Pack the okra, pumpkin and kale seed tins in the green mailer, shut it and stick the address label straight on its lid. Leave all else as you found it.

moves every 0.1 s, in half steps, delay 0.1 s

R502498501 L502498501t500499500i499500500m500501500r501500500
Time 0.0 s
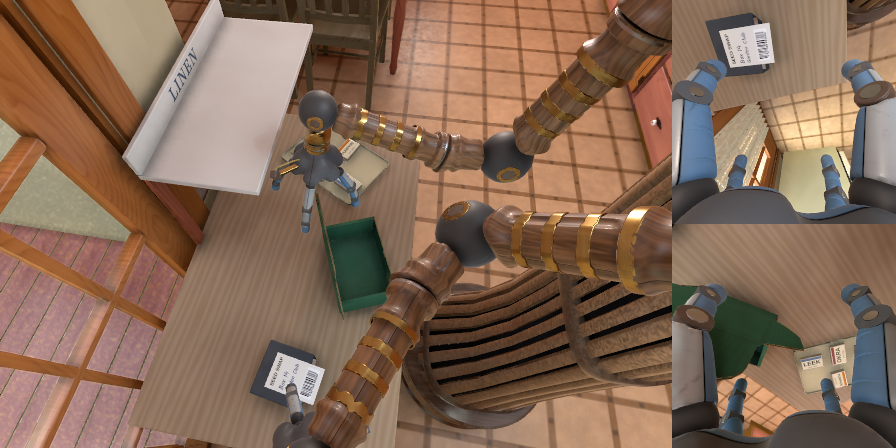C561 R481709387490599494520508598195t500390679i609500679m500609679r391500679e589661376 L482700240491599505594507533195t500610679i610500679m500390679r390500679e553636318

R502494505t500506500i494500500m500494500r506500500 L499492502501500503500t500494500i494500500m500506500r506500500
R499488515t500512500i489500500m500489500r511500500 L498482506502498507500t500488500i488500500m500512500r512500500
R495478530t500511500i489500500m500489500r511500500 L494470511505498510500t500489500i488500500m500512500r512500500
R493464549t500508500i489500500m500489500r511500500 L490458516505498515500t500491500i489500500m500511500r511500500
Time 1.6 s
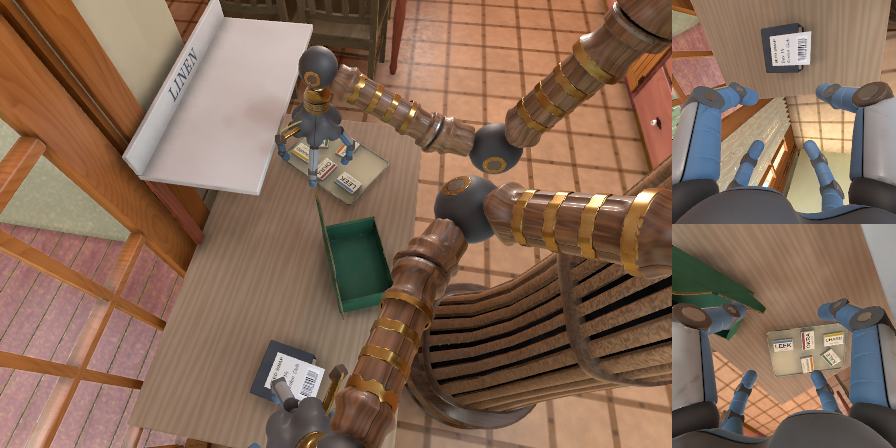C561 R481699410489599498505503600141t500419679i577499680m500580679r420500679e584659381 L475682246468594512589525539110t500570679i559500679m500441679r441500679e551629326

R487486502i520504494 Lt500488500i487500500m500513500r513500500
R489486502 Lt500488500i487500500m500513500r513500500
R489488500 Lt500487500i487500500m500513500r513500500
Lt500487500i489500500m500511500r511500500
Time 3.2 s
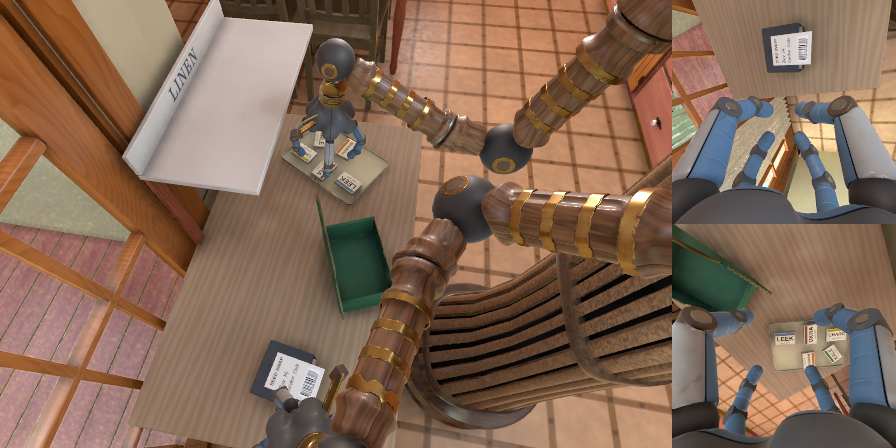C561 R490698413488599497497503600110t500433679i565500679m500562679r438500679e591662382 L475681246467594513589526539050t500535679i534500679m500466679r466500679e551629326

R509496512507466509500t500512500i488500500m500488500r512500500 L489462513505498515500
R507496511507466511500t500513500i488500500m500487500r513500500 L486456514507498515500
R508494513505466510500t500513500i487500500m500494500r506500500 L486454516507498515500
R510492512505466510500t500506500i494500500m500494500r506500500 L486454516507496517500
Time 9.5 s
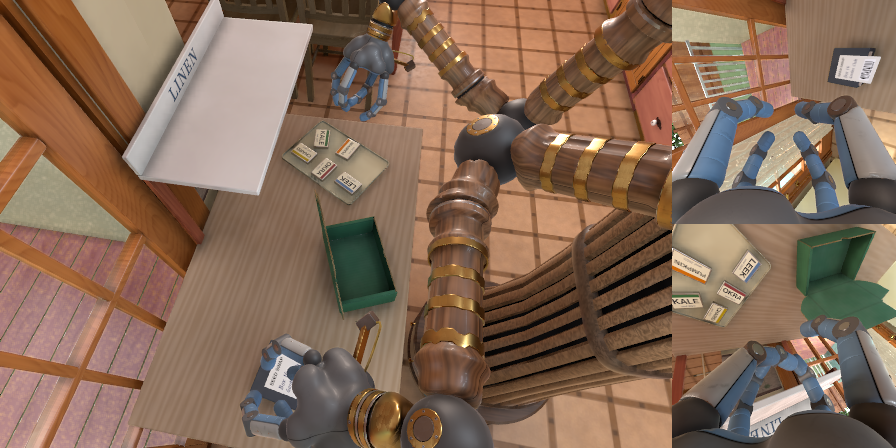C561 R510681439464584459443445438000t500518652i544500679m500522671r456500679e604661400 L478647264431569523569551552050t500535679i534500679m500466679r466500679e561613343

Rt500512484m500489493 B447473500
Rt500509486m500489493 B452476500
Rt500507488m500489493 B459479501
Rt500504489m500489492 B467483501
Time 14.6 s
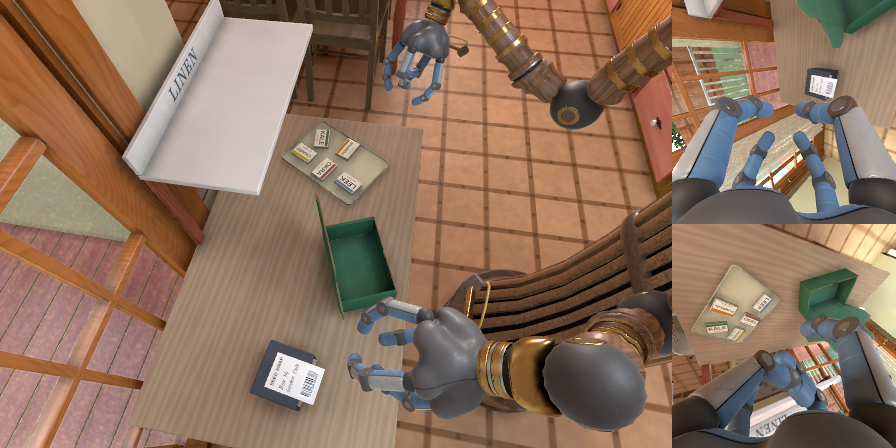C561 R543681451464584459444445438000t500533618i544500679m500496653r456500679e638661412 L510646275431569523568551552050t500535679i534500679m500466679r466500679e634665287

R503516499t500501504m500493495e496518501 L503516499e495518502
R503526499e496528501 L503526497e494528506
R501534498e497536501 L503534497e495536507
R501542498t500500501e497540501 L503542499e499540502
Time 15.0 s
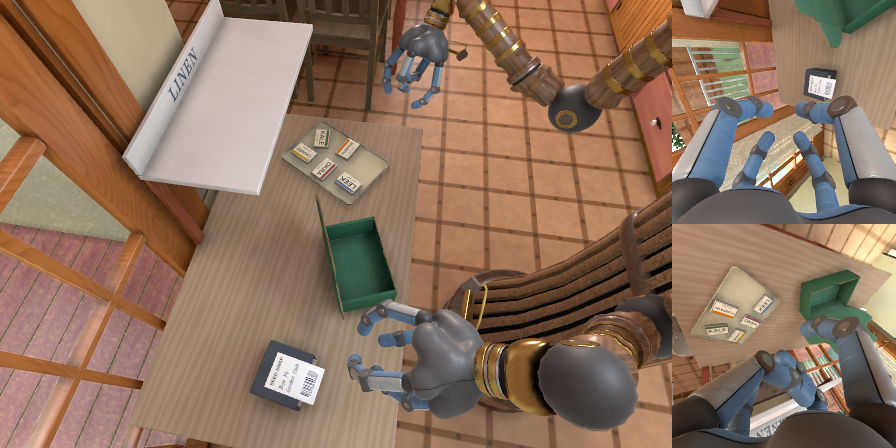C561 R543685451464584459444445438000t500533619i544500679m500496654r456500679e638665412 L511650275431569523568551552050t500535679i534500679m500466679r466500679e634668287

R503550499t500501500e500542500 L503550499e506544494
R503546499e500542500 L503550499e506542496
R503540499t500501501m500493494e497540501 L503542499e499540502
R503536499t500501502e496538501 L503538499e496538505
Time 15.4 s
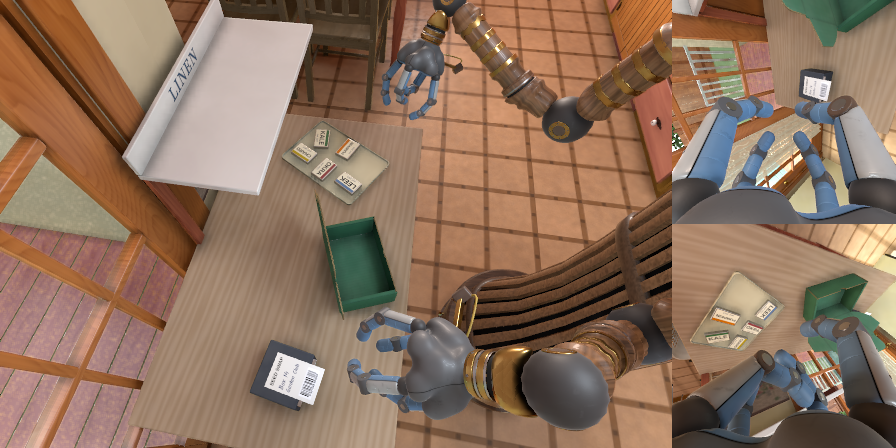C561 R542696451464584459443445438000t500533618i544500679m500496653r456500679e639674412 L510661275431569523568551552050t500535679i534500679m500466679r466500679e636678285

R503538499t500501503e496538499 L503538499e496538505
R501536498t500501504m500493494e496538501 L503538499e494538506
R503538499e497540501 L503538499e496540505
R503536499e497540501 L503538499e494540506
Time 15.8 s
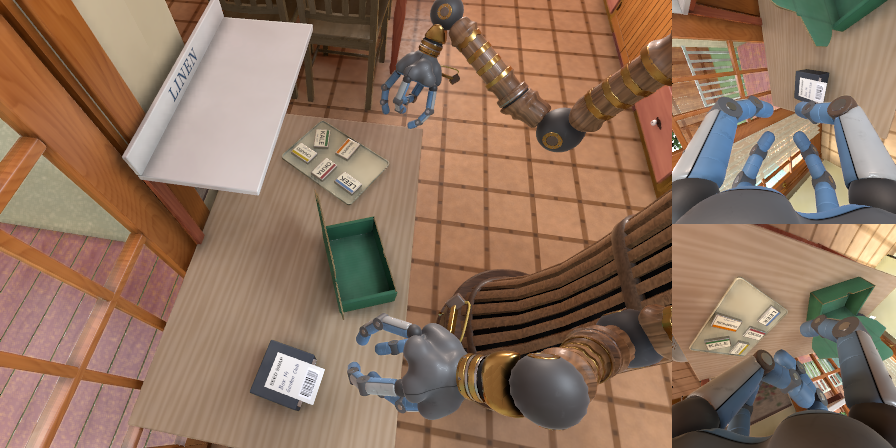C561 R542705450464584459444445438000t500533618i544500679m500495653r456500679e639683412 L510670275431569523568551552050t500535679i534500679m500466679r466500679e636687285

R503538499t500500501e497540501 L503538499e495540507
R503538499e496538501 L503538497e495538507
R503536499e496538501 L503536499e494538506
R501536498e496538501 L503538499e494538504
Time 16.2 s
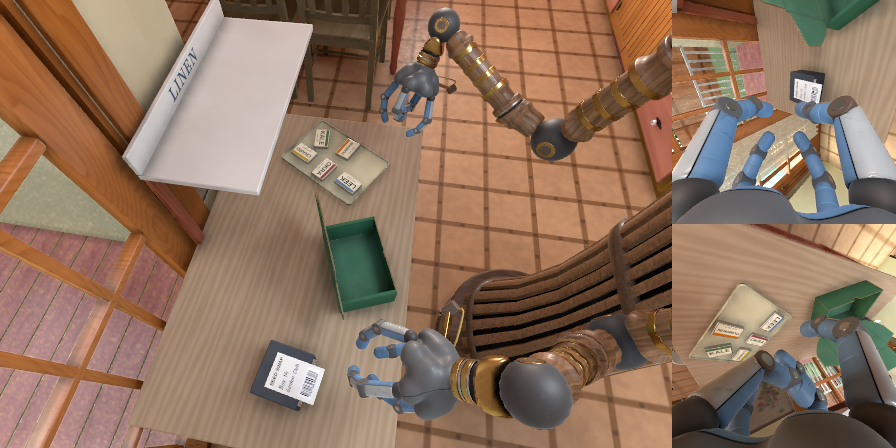C561 R543714451464584459444445438000t500533618i544500679m500495652r456500679e639692412 L510679275431569523568551552050t500535679i534500679m500466679r466500679e636696285

R500538500m500493495e497538501 L503540499e497540503
R503540499t500502503e497540501 L503540499e499540504
R503538499t500502504m500493495e497540501 L503538499e496540505
R503536499m500493494e496540501 L503536499e493540508
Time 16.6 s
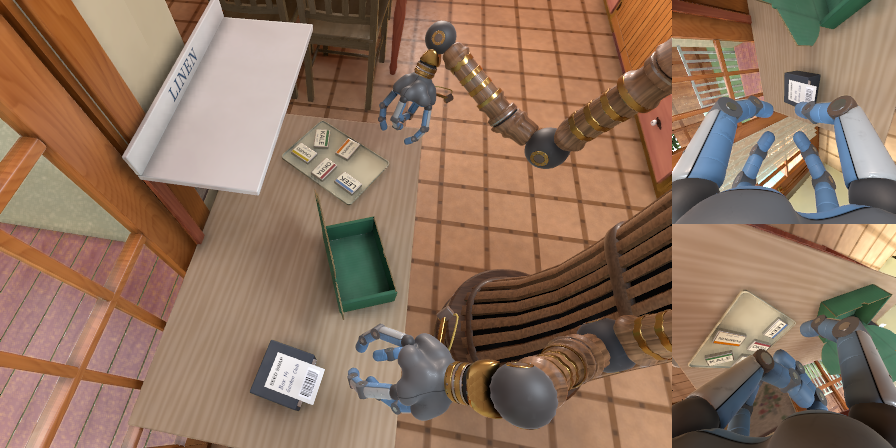C561 R542723451464584459443445438000t500533617i544500679m500494652r456500679e639700412 L510688275431569523568551552050t500535679i534500679m500466679r466500679e636704285

R503538499e496540501 L503540499e496540505
R501540498e497540501 L503540499e496540505
R503540499t500500501m500493494e497540501 L503540499e496540505
R503538499e496540501 L503538499e495540507
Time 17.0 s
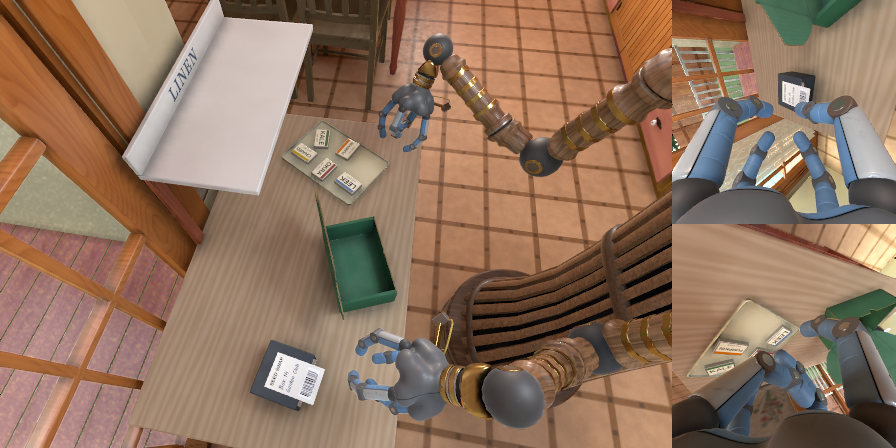C561 R542732450464584459444445438000t500533618i544500679m500495653r456500679e639709412 L510697275431569523568551552050t500535679i534500679m500466679r466500679e636713285

R503532499e494540500 L503534499e490538511
R503524499t500501502m500493494e493536502 L503524499e483534517
R503514499m500493494e493524502 L503516499e486522514
Rt500501503
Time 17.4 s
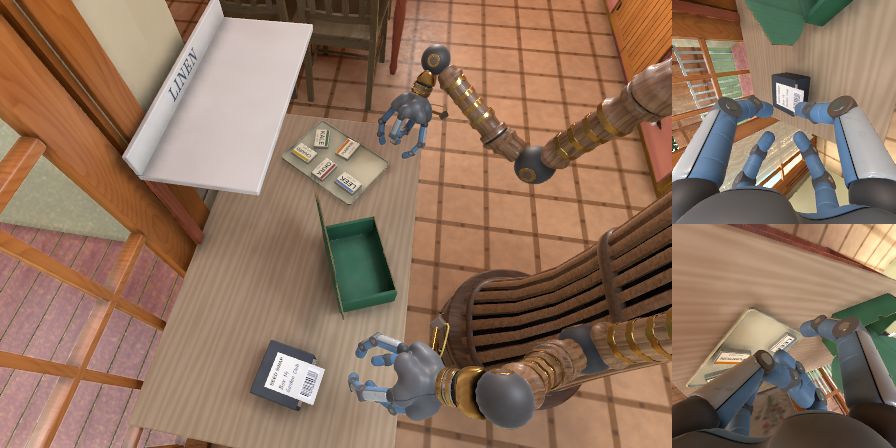C561 R543739450464584459444445438000t500533617i544500679m500494652r456500679e638718412 L510704275431569523568552552050t500535679i534500679m500466679r466500679e634722287

R503500499t500501504
hold
hold
Rt500501501
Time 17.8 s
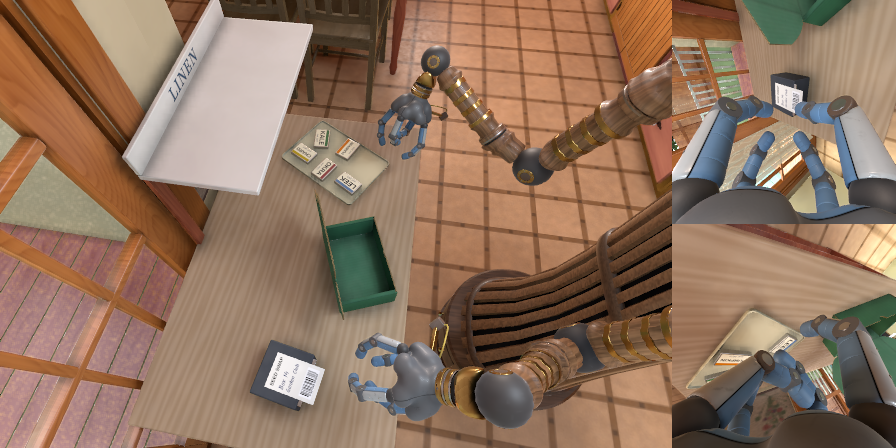C561 R543740450464584459444445438000t500533618i544500679m500494652r456500679e638719412 L511705275431569523568551552050t500535679i534500679m500466679r466500679e634723287

R498500499
R489502500
R478504501t500501502
R455508501t500501503
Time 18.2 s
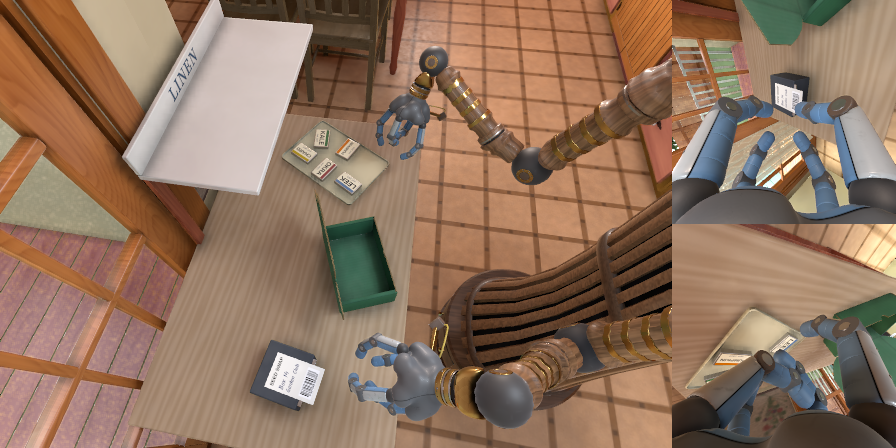C561 R541740451464584459444445438000t500533617i544500679m500494652r456500679e637719412 L511705275431569523568551552050t500535679i534500679m500466679r466500679e634723287

R434512502499498502500
R415516501t500501505
R403518503
R399518504501500503500
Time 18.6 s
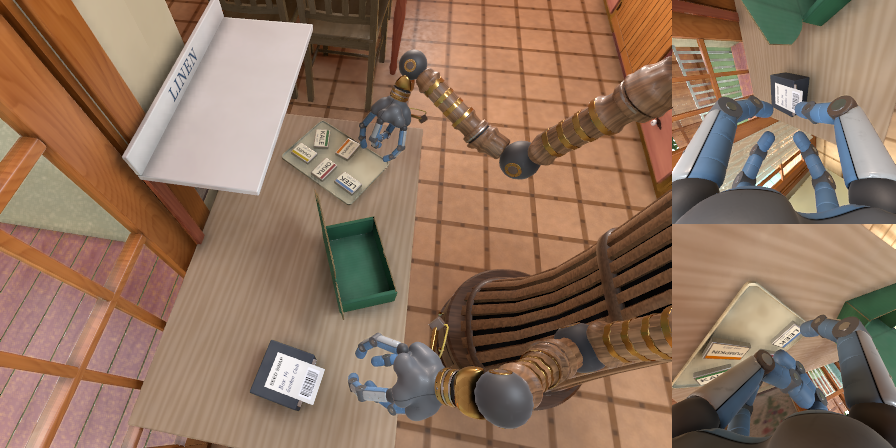C561 R525744451464583457445444438000t500533618i544500679m500495652r456500679e627715415 L510705275431569523568551552050t500535679i534500679m500466679r466500679e634723287

R399518504t500500502
R399518504501500503500t500500501m500493495
R399516502503498503500
R410514502t500501502m500493494
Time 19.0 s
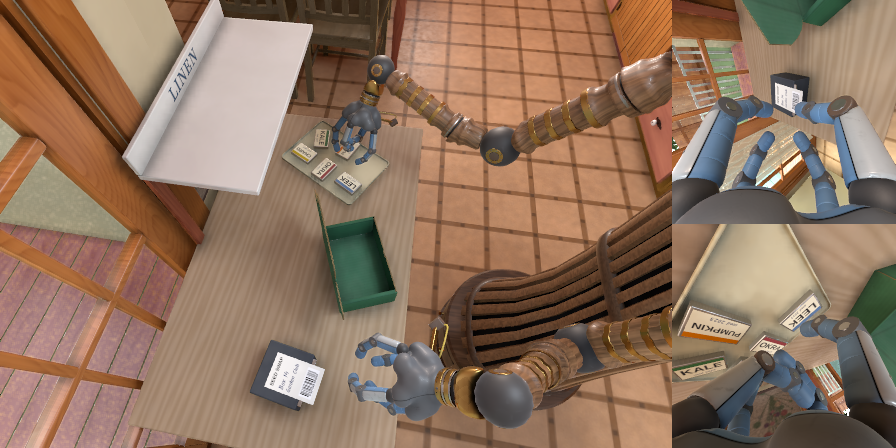C561 R502748452464582456446443438000t500533617i544500679m500494652r456500679e612706420 L510705275431569523568551552050t500535679i534500679m500466679r466500679e634723287

R425512503t500501503m500493494
R448508503501502503500
R470504502t500501505
R489500500
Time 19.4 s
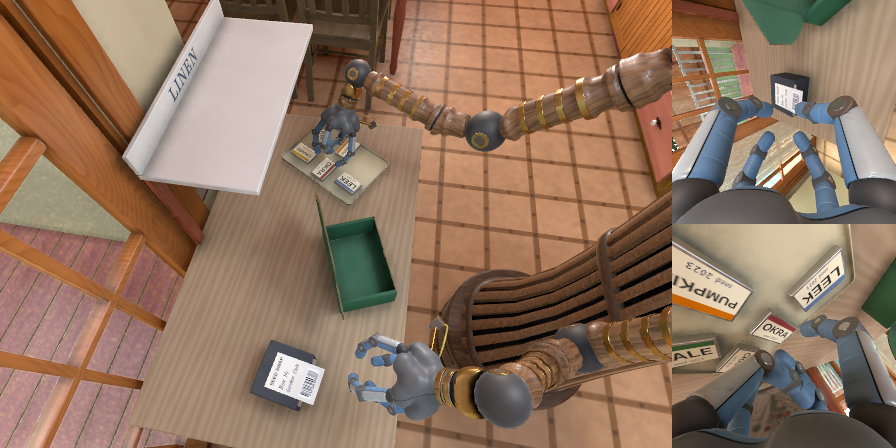C561 R487751453464582456447443437000t500533617i544500679m500494652r456500679e600695425 L510705275431569523568551552050t500535679i534500679m500466679r466500679e634723287

R498496499
Rt500500501
hold
hold
Rt500501502m500493494
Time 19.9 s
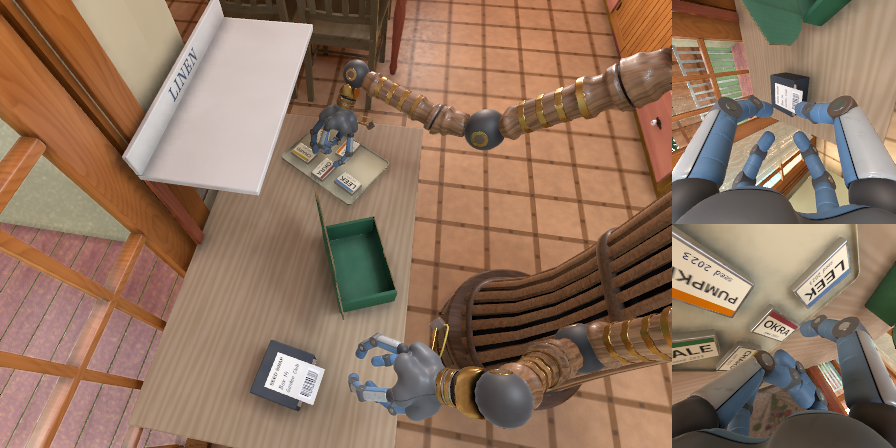C561 R486751453464582457447443437000t500533617i544500679m500494652r456500679e599694425 L511705275431569523568551552050t500535679i534500679m500466679r466500679e634723287

R502498501t500501503m500493494
hold
R502498501t500501505
hold
hold
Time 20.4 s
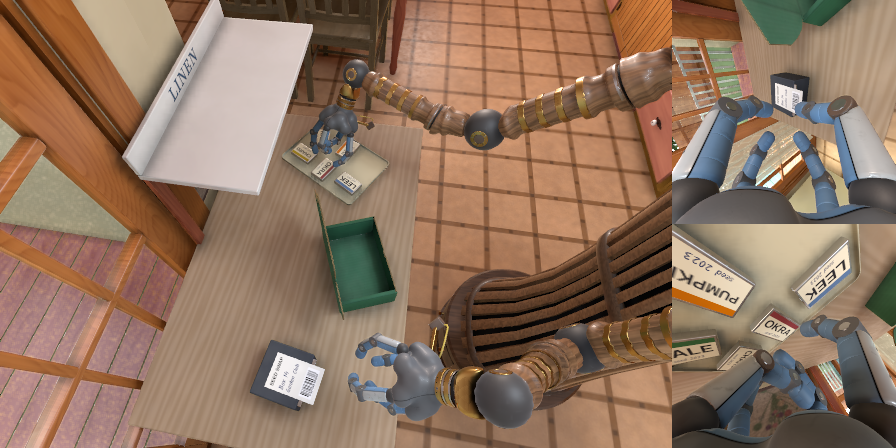C561 R486752453463582457447443437000t500533617i544500679m500494652r456500679e599694426 L511705275431569523568551552050t500535679i534500679m500466679r466500679e634723287

Rt500501502
R503502499t500500501m500493494
R499508496
R496520492500498500500t500501502m500493494
R493534489t500501503m500493494
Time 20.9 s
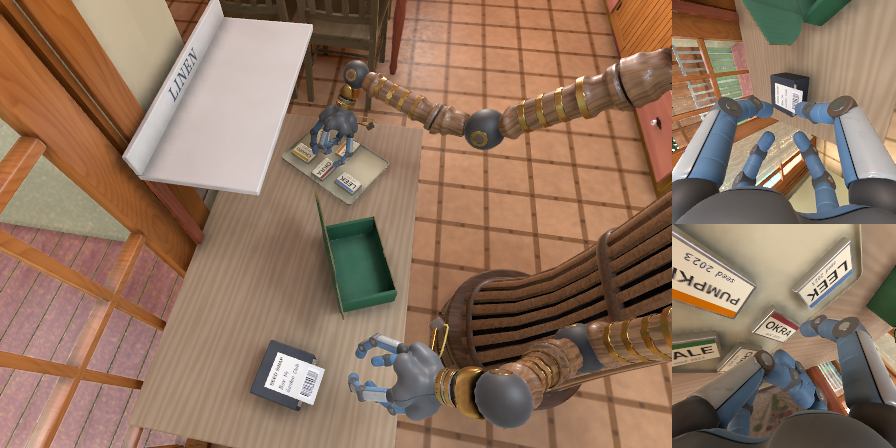C561 R485753453463582457447443437000t500532617i544500679m500493651r456500679e598694426 L511705275431569523568551552050t500535679i534500679m500466679r466500679e634723287

R493538489t500502504
R495534490
R498526493502500501500t500501505
R501518496t500501505m500493494
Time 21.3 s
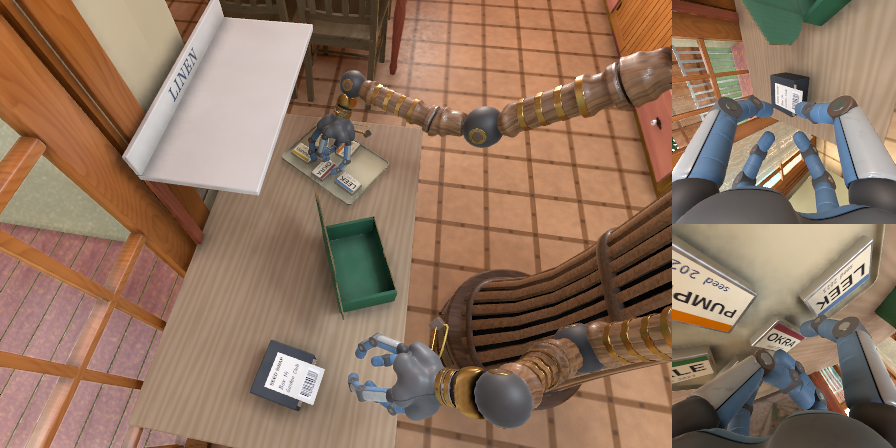C561 R483761451464582456447443437000t500533617i544500679m500494652r456500679e597692427 L510705275431569523568551552050t500535679i534500679m500466679r466500679e634723287

R501512496t500500502m500493494
Rt500500501
R503500499r499500500
Rt500501502i501499500r498499500
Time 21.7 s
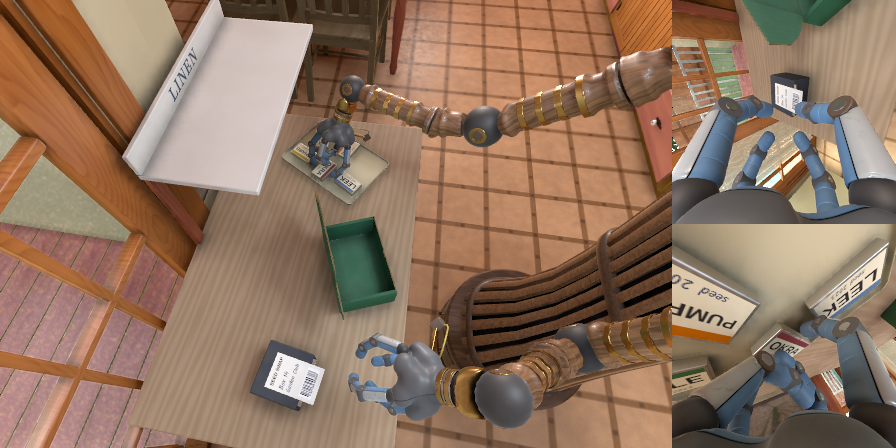C561 R483764451464583457447444436000t500533617i544500679m500494652r456500679e597692427 L511705275431569523568551552050t500535679i534500679m500466679r466500679e634723287

Rt500501503i502498500m500493494
R503498499t500501504r497498500
R503496499t500501505i503497501r497498501
Rr498498501
R503496499
hold
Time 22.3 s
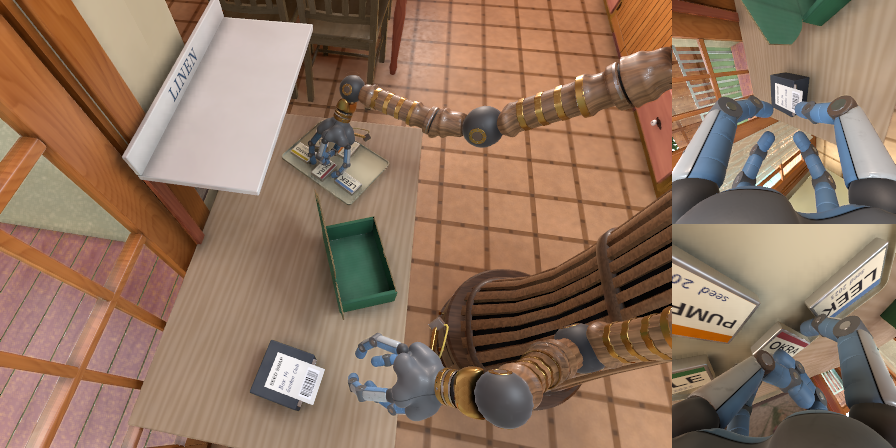C561 R483764451464583457447444436000t500533617i546499679m500494652r454499679e597692427 L510705275431569523568551552050t500535679i534500679m500466679r466500679e634723287

hold
R501496498
hold
R503496499t500501503i498502500m500493495r502501500
Ri497503499m500493494
R503496499t500501504i498502499m500493494
Rt500501505
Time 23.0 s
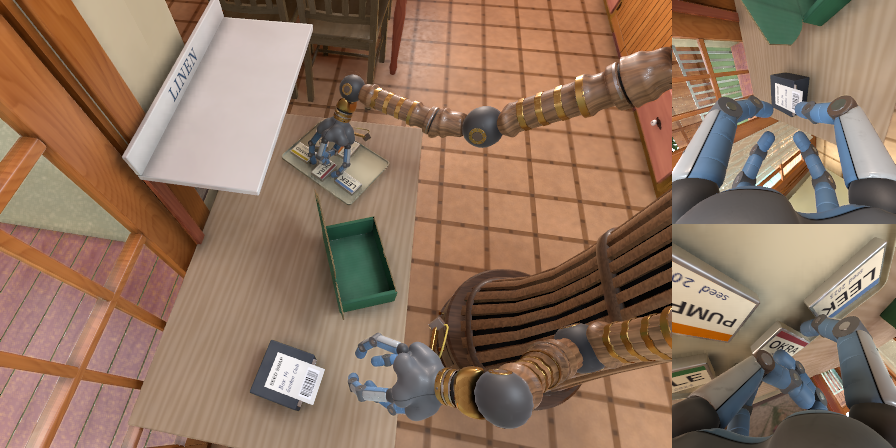C561 R483763451464583457447444436000t500534617i545500679m500494652r455499679e597692427 L510705275431569523568551552050t500535679i534500679m500466679r466500679e634723287

hold
Rt500500502i494500501m500493494r506501501
Rm500493494
Rr507500500
Ri492499499m500493494r509500498
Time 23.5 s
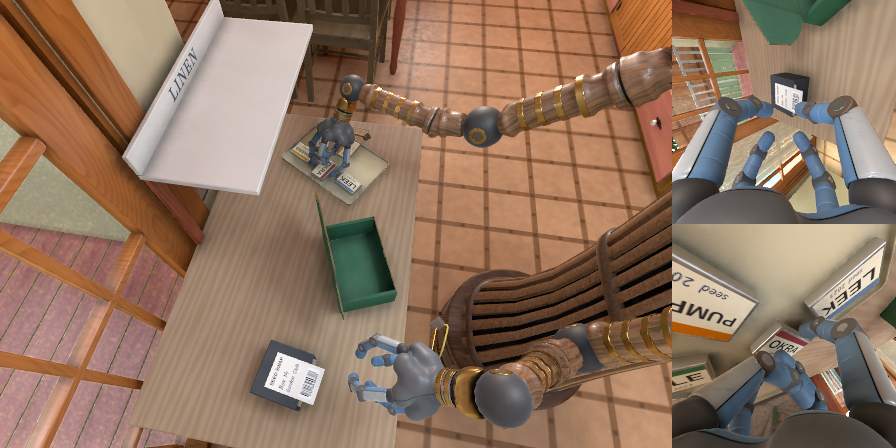C561 R483763451464583457447444436000t500533617i541501679m500494652r459500680e597692427 L510705275431569523568551552050t500535679i534500679m500466679r466500679e634723287

Rt500501503
Rt500501504r505500499
Rt500501505i493500499m500493494r507500499
Ri492500499r508500499
Rr509500498
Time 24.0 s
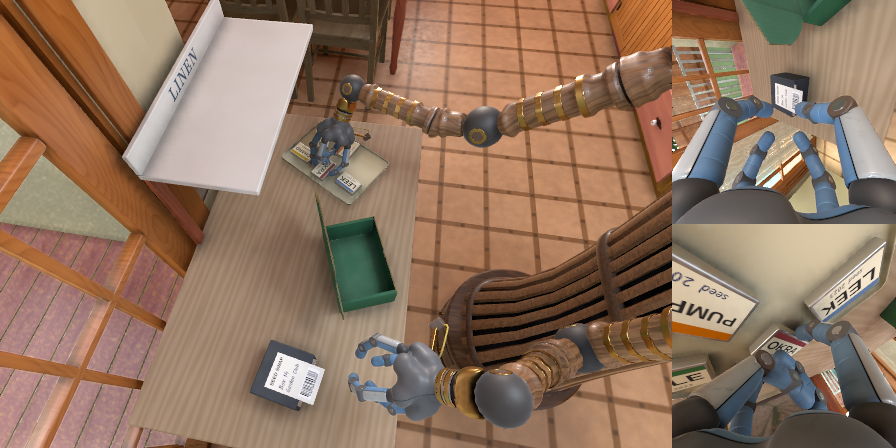C561 R483763451464583457447444436000t500533617i536500680m500494652r464500680e597692427 L511705275431569523568551552050t500535679i534500679m500466679r466500679e634723287

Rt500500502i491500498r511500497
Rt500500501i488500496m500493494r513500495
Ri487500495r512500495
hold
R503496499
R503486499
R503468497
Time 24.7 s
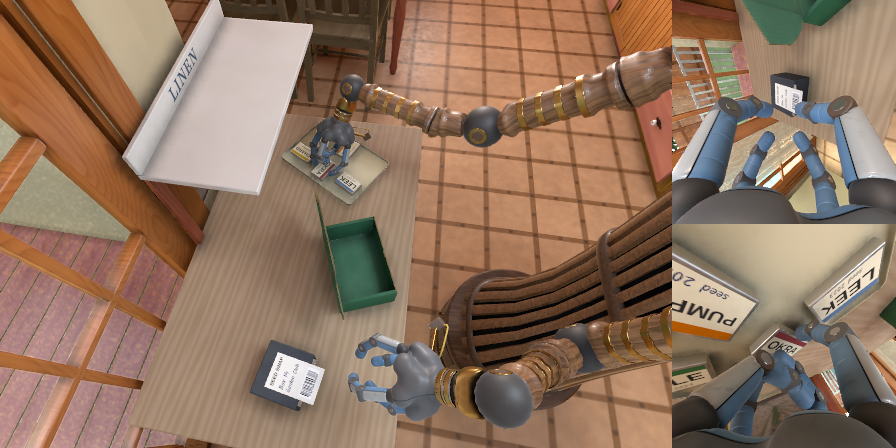C561 R483763451464583457447444436000t500533616i535500681m500493651r465500680e597692427 L510705275431569523568551552050t500535679i534500679m500466679r466500679e634723287

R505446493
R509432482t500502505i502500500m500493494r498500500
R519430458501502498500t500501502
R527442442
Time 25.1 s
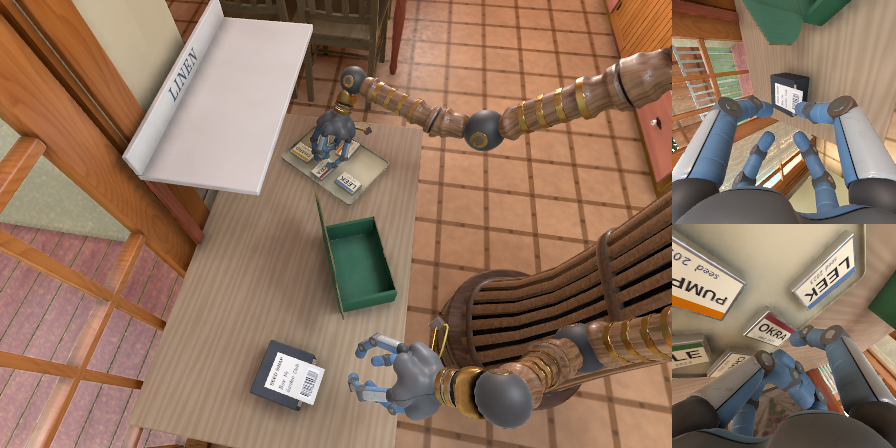C561 R484753449464583457447444436000t500533617i525500677m500493651r475500676e599694424 L510705275431569523568551552050t500535679i534500679m500466679r466500679e634723287

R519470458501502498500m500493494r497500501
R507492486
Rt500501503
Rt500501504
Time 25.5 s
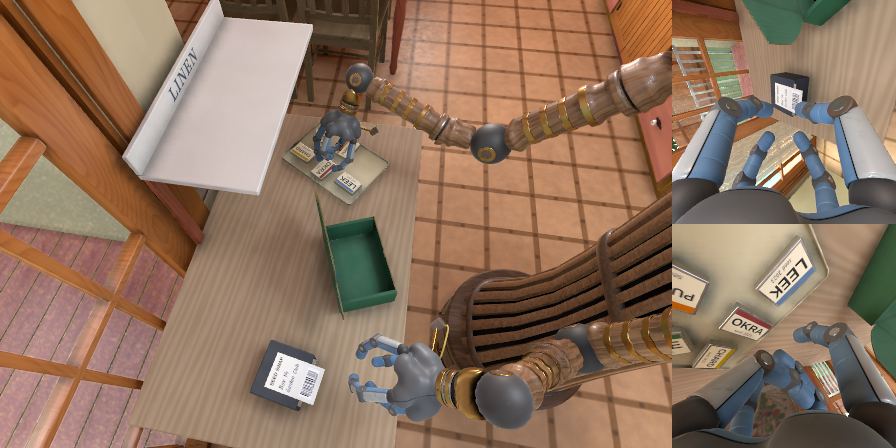C561 R488745441464584459445445437000t500533616i532500678m500493651r468500678e603700418 L511705274431569523568551552050t500535679i534500679m500466679r466500679e634723287

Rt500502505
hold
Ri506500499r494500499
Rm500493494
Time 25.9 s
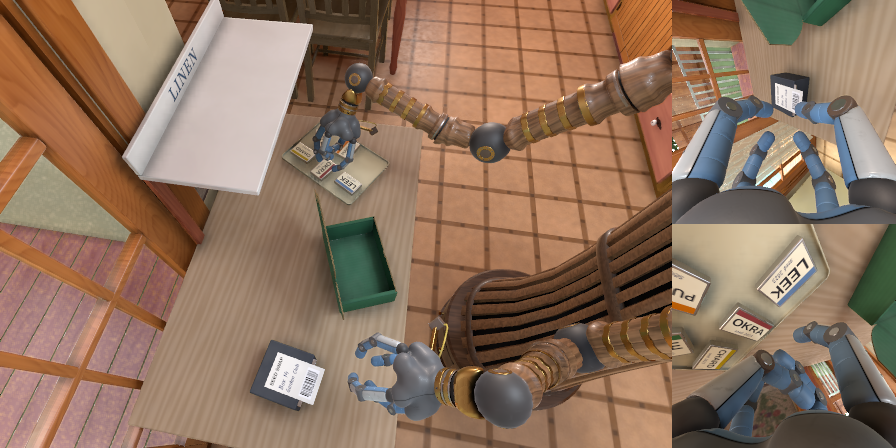C561 R487745442464583458445445437000t500534617i532500679m500494651r468500679e602699418 L510705275431569523568551552050t500535679i534500679m500466679r466500679e634723287

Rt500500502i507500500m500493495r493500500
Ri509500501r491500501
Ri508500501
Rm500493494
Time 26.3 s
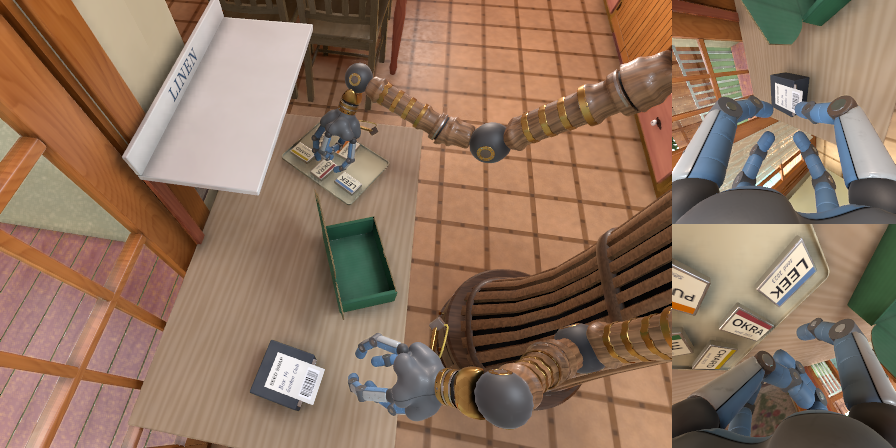C561 R488745442464583458445445437000t500533617i539500678m500494652r461500678e602699418 L510705275431569523568551552050t500535679i534500679m500466679r466500679e634723287

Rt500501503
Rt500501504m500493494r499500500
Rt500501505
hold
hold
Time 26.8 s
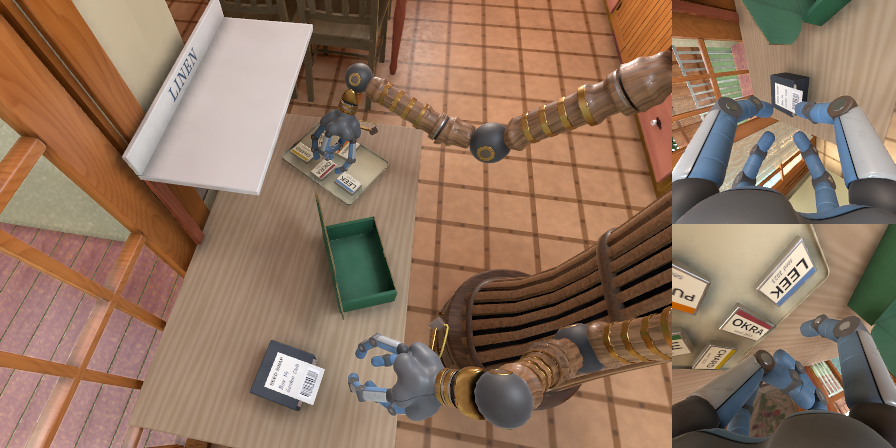C561 R488745442464583458445445437000t500533617i545500679m500494652r456500679e602699418 L511705275431569523568551552050t500535679i534500679m500466679r466500679e634723287

R501506504t500500502
R498516512499502502500t500500501
R495528526
R492538535499504502500t500501502
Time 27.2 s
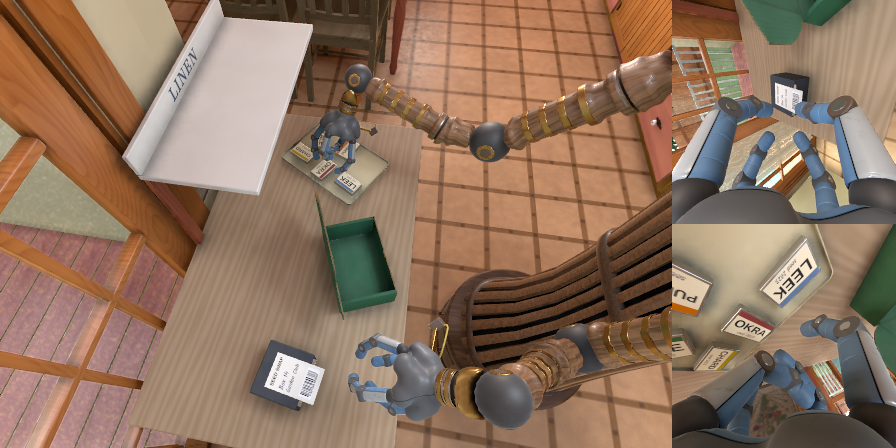C561 R487747443464583458445445437000t500533617i545500679m500493652r456500679e602699419 L511705275431569523568551552050t500535679i534500679m500466679r466500679e634723287

R489542536499504502500t500501503m500493494
R491544531497504501500t500501504
R494538517t500501505
R496532501501502503500
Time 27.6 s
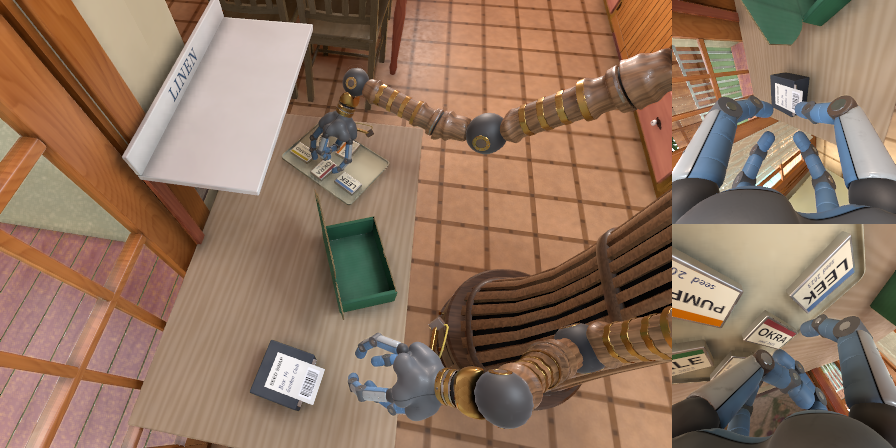C561 R484757451462582457444443440000t500533616i545500679m500493652r456500679e599695424 L510705275431569523568551552050t500535679i534500679m500466679r466500679e634723287

R498524495t500501505
R501518496t500501502
R503508499
hold
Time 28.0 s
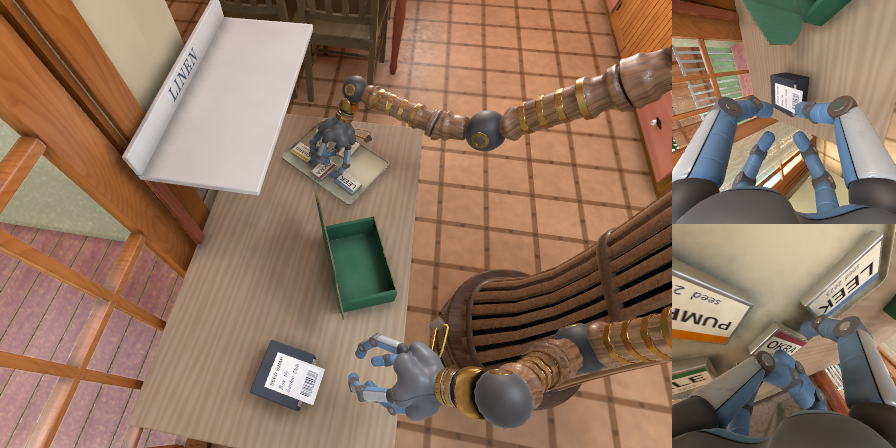C561 R483763451461582458444443440000t500533617i545500679m500494652r456500679e599695425 L511705275431569523568551552050t500535679i534500679m500466679r466500679e634723287

hold
Rt500501503
Rt500501504
Rt500501505
hold
R503496497
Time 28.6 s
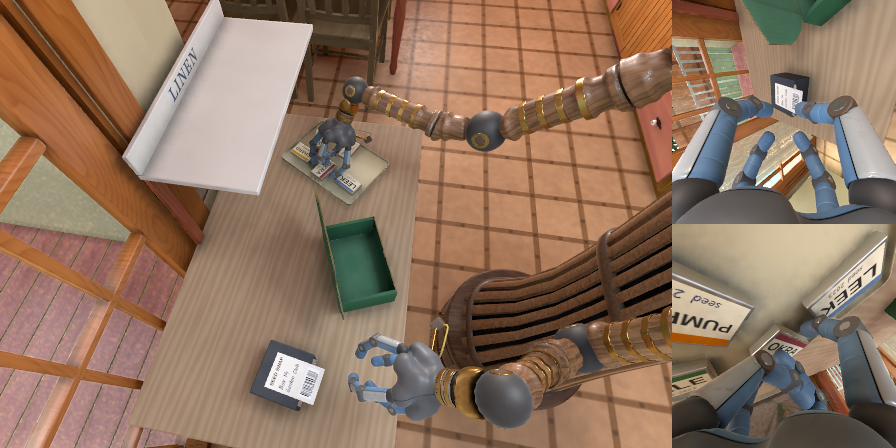C561 R483764451461582458444443440000t500533617i545500679m500494652r456500679e599695425 L511705275431569523568551552050t500535679i534500679m500466679r466500679e634723287

Rt500500502
Rt500500501
hold
Rt500501502i494500501r506500501
Rt500501503
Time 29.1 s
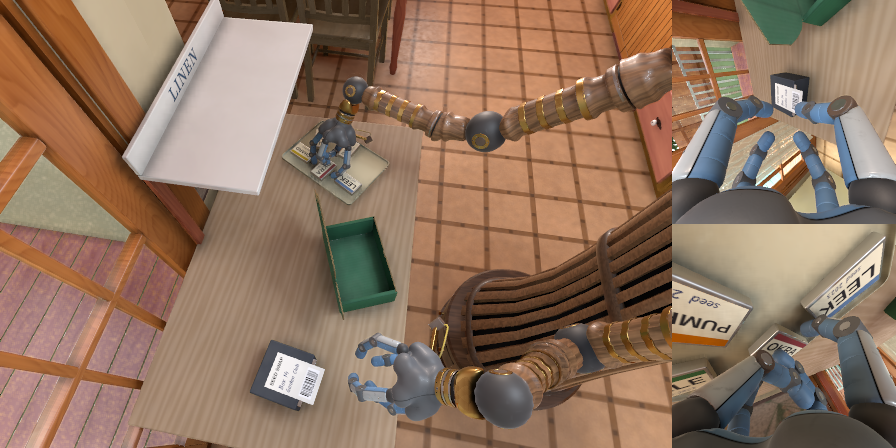C561 R484763451461582458444443440000t500532616i545500679m500493651r456500679e600695425 L511705275431569523568551552050t500535679i534500679m500466679r466500679e634723287

Rt500502504i494500501m500493494r506500501
Rt500502505i493500500r507500500
Ri492500500r508500500
Ri492500499r508500499
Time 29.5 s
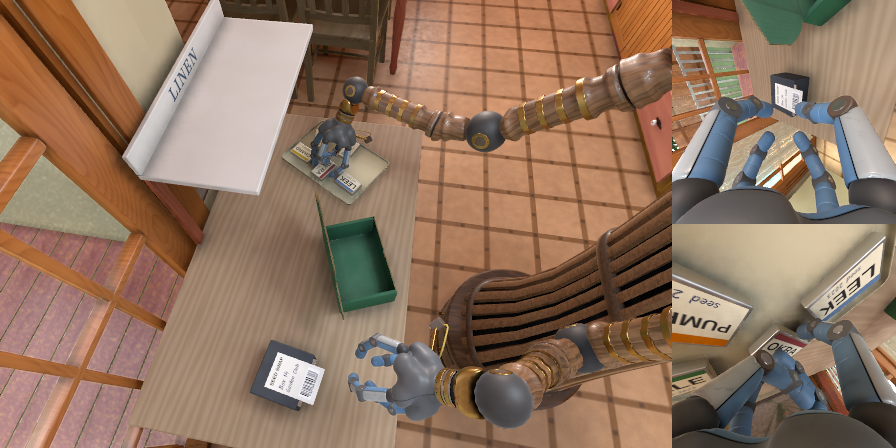C561 R483763451461582458444443440000t500534616i537500680m500494652r463500680e600695425 L510705275431569523568551552050t500535679i534500679m500466679r466500679e634723287

Ri491500498m500493494r509500498
Rt500500502i489500497r511500497
Ri488500496r512499496
Ri487499495r513499495
hold
Rt500501503
hold
R503494499
R503482499
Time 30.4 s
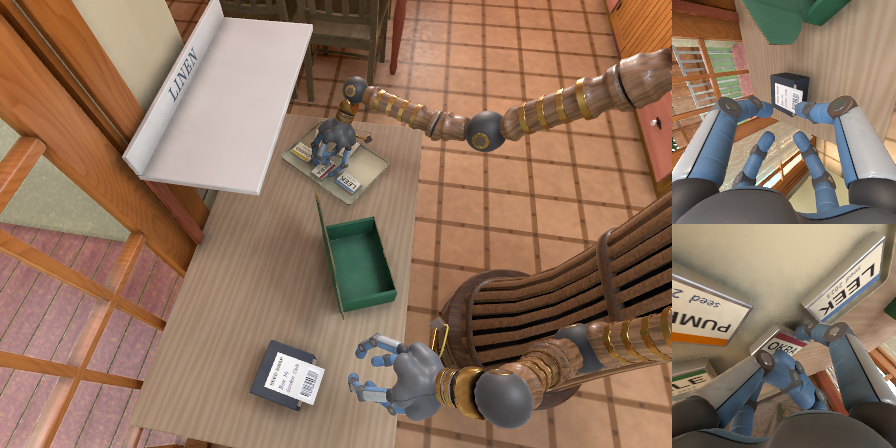C561 R483763451461582458444443440000t500533616i535500681m500493652r465500681e600695425 L511705275431569523568551552050t500535679i534500679m500466679r466500679e634723287

R501462496
R505438493
R513428475501500498500
R523430449
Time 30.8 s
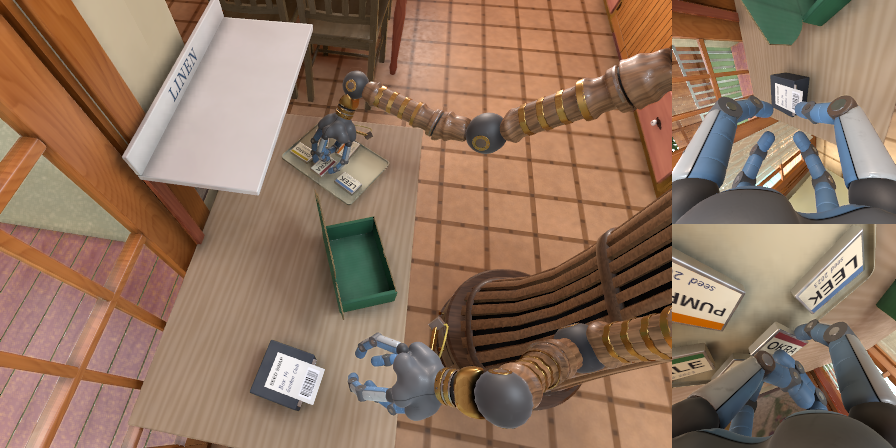C561 R484756450461582458444443440000t500533617i535499681m500493652r465499681e600696424 L510705275431569523568551552050t500535679i534500679m500466679r466500679e634723287

R532442424501502498500
R541456411503502497500
R543466405503502497500
R543468403501502496500
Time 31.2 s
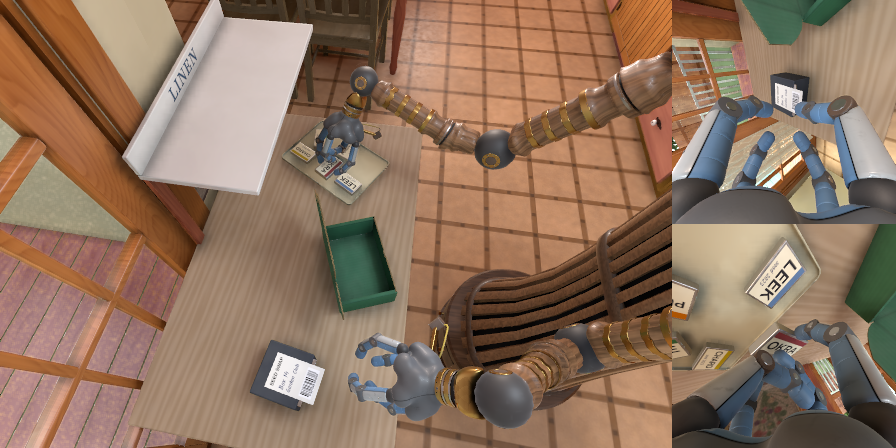C561 R490743436461584461442445440000t500533617i535499681m500493652r465499681e608704414 L511705275431569523568551552050t500535679i534500679m500466679r466500679e634723287

R542472402499502496500
R538474401501502496500
R534478400502502494500
R531482396502502494500e523514459
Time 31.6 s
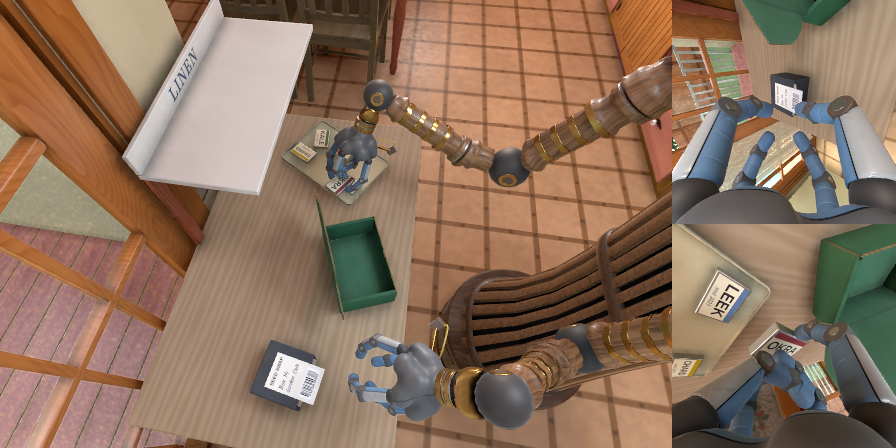C561 R499737415462585464439448440000t500533617i535499681m500493652r465499681e617711405 L511705275431569523568551552050t500535679i534500679m500466679r466500679e634723287

R527486395501502496500
R522490393501502496500
R516496395503502497500
R513500394503502497500
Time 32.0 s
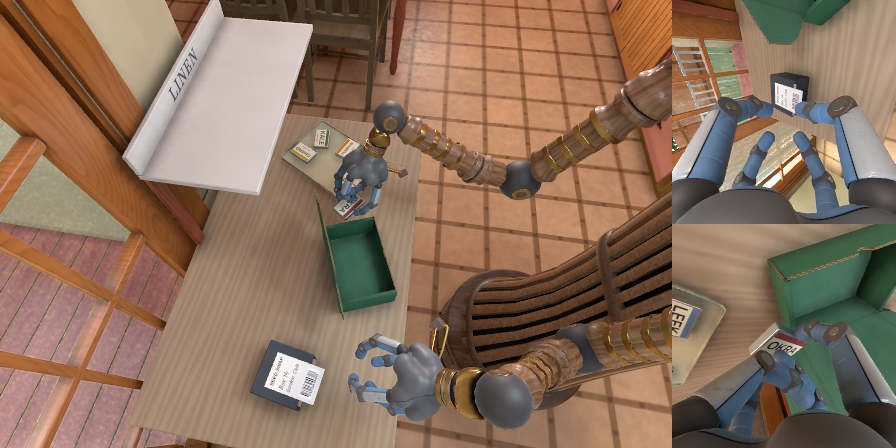C561 R504734392464587467436451440000t500533617i535499681m500493652r465499681e623715397 L510705274431569523568551552050t500535679i534500679m500466679r466500679e634723287

R513500394501502496500
R511502393501502496500
R507512403501502496500
R505528417501502498500
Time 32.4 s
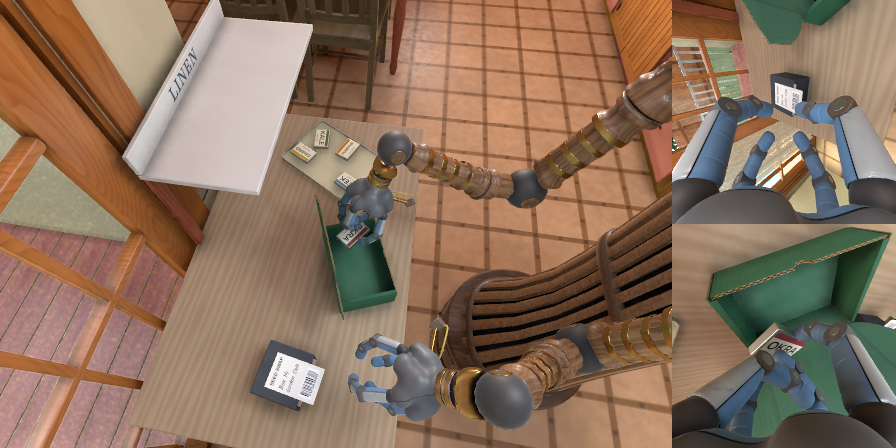C561 R507735368466589470434455441000t500533617i535499681m500493652r465499681e625715391 L510705274431569523568551552050t500535679i534500679m500466679r466500679e634723287

R501546443
R497562473500500500500
R494568494
R494570500
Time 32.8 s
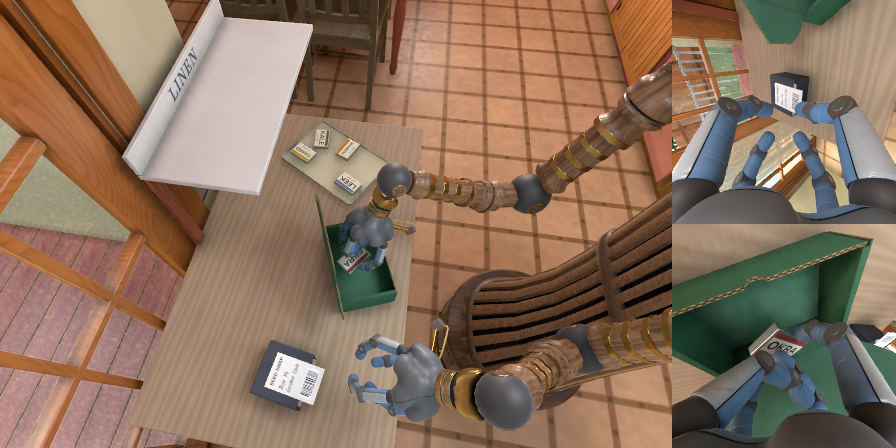C561 R506744355467590471432456441000t500533617i535499681m500493652r465499681e627716387 L510705274431569523568551552050t500535679i534500679m500466679r466500679e634723287

R495564502
R497556503
R499542502
R501528503
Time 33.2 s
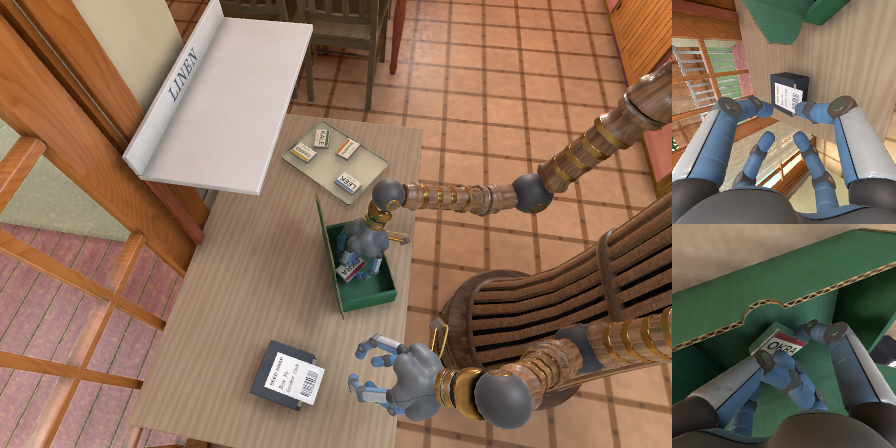C561 R505759354467590471432456441000t500533616i535499681m500493652r465499681e629717388 L510705274431569523568551552050t500535679i534500679m500466679r466500679e634723287

R503514503
hold
R502500501
hold
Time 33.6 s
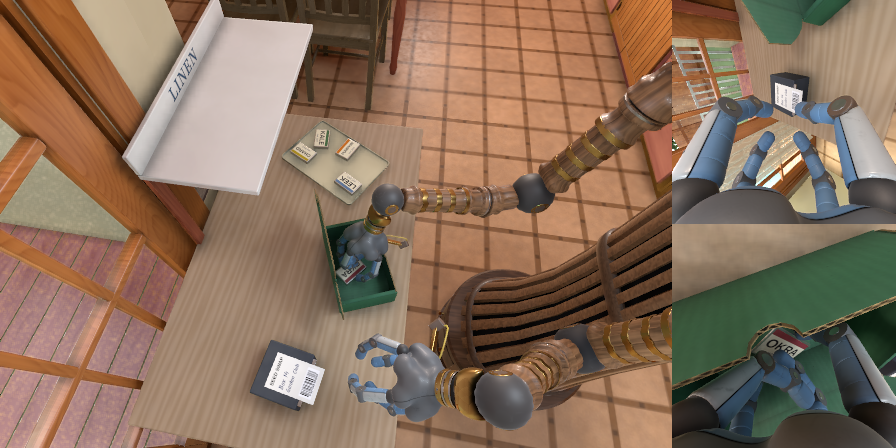C561 R505763355467590471433456441000t500533617i535499681m500493652r465500681e630717388 L511705274431569523568551552050t500535679i534500679m500466679r466500679e634723287

hold
hold
hold
R502500505
hold
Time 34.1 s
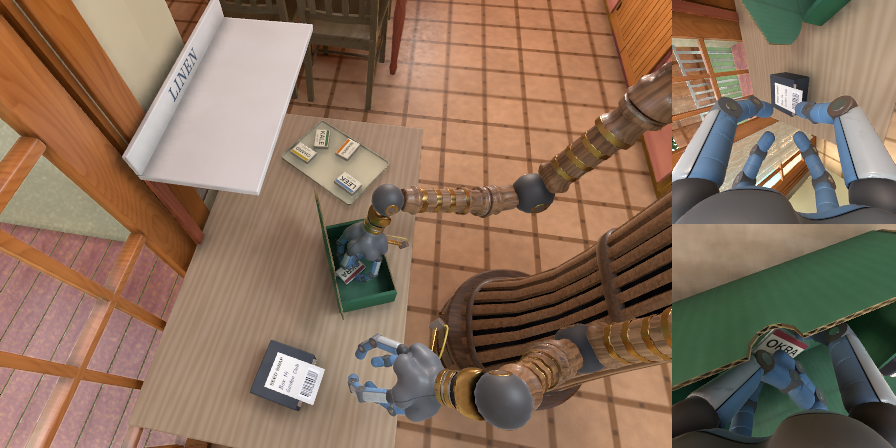C561 R504763354467590471433456441000t500533616i535499681m500493652r465500681e630717388 L510705274431569523568551552050t500535679i534500679m500466679r466500679e634723287

hold
hold
Rt500501502i506500499r494500499
hold
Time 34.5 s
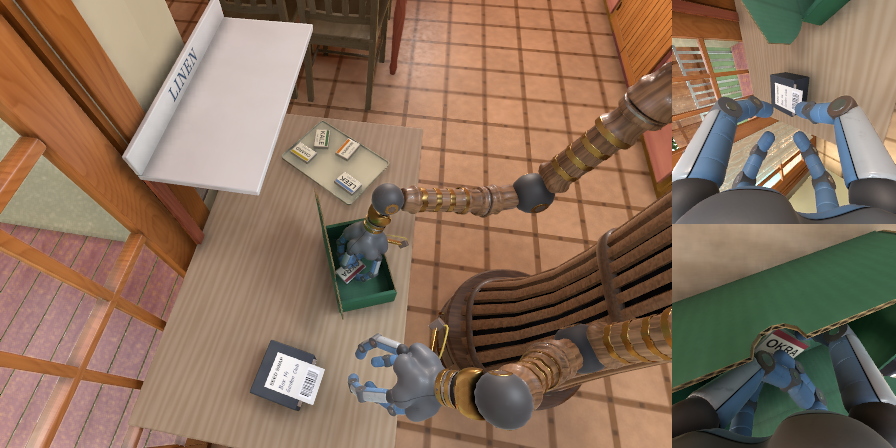C561 R505763355467590471433456441000t500533617i535499681m500493652r465500681e630717389 L510705274431569523568551552050t500535679i534500679m500466679r466500679e634723287

Rt500501503i506500499
Rt500501504i508500500r492500500
Rt500501505i505500500r495500500
hold
